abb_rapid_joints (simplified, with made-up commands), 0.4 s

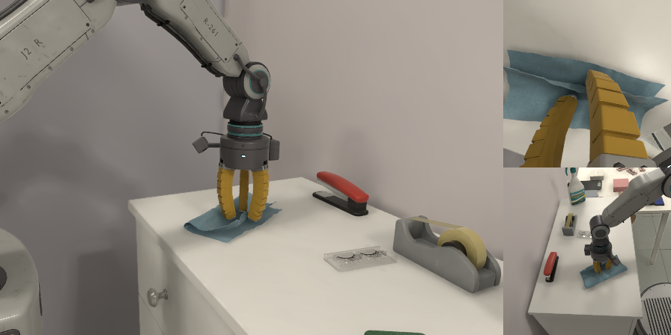R joints -3 42 90 49 41, 527 29 15, -1 0 -100, -61 -79 1, 28. Torso joints 533. Camera 83 -601 303, 57 78 -25, 81 -59 3
MoveAbsJ [-3.4,41.6,90.3,48.5,41.3], v10, fine, tool0;
g_MoveTo 28.4;
Set_torso [533.2];

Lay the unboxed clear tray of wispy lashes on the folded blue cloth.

MoveAbsJ [-0.4,43.0,87.4,50.1,38.3], v80, fine, tool0;
g_MoveTo 72.4;
